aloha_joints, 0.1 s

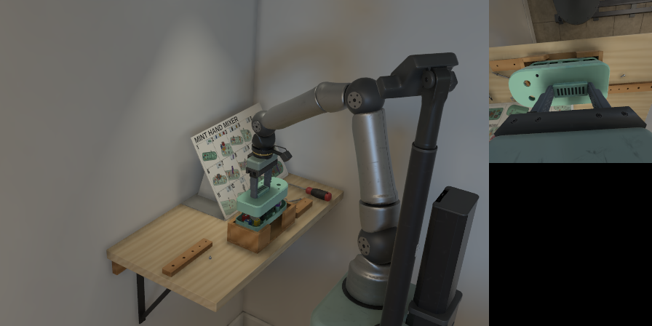R joints 29 14 19 111 -5 56 -7, 471 -94 167, 0 0 -100, 0 100 0, 65. Torso joints 529. Base. Camera -376 1331 1080, 48 -75 -44, -83 -55 4
[0.502, 0.237, 0.329, 1.940, -0.092, 0.978, -0.131, 0.59, 0.529, 0.000, 0.000, 0.000]

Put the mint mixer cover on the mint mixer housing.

[0.498, 0.250, 0.326, 1.955, -0.098, 0.950, -0.125, 0.50, 0.529, 0.000, 0.000, 0.000]
